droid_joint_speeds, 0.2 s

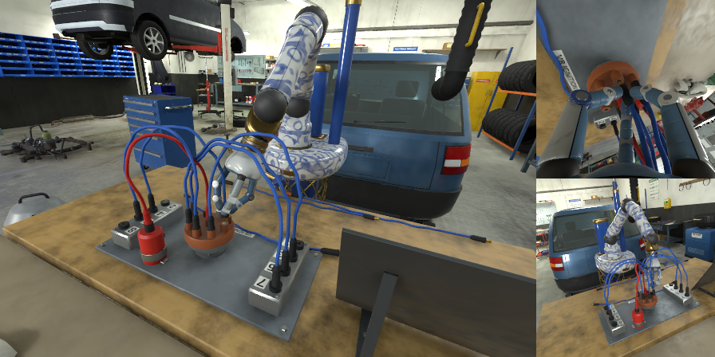R joints -26 40 -21 95 -12 30 53, 633 33 142, 35 -26 -90, 78 -46 43, 12, tips 0 -13 144, 11 9 144, -12 9 145. Torso joints 584. Base. Camera 1044 318 432, -84 -37 -39, -42 91 3

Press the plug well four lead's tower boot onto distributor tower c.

[0.01, 0.01, 0.00, -0.01, 0.00, 0.00, -0.01, 1.00, 0.000, 0.000, 0.000, 0.000, 0.000, 0.000, 0.000, 0.000, 0.000, 0.000, 0.000, 0.000, 0.00]
